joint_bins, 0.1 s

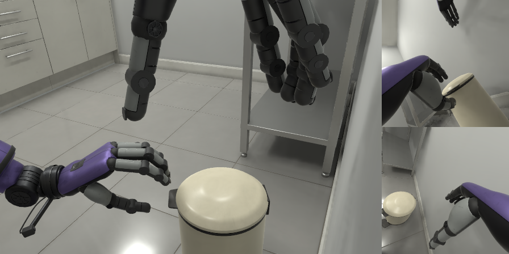R joints 5 -14 -33 128 -30 -100 16, 559 -40 781, 0 0 -100, 100 0 0, 168, tips 26 -18 216, 37 182 218, 7 183 219, -22 184 213, -49 181 180. L joints -19 5 -7 65 -5 52 5, 492 269 380, 82 -18 -54, -53 12 -84, 88, tips 26 -25 217, 37 -139 219, 7 -139 220, -22 -140 213, -48 -144 191. Torso joints 420. Camera 434 -385 932, 23 84 -48, 96 -29 -5

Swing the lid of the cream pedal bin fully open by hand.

128 128 128 128 128 128 128 255 128 128 128 128 128 128 128 128 128 128 128 128 128 128 128 128 128 128 128 128 128 128 133 128 128 128 128 128 128 128 128 128 128 128 128 128 128 128 128
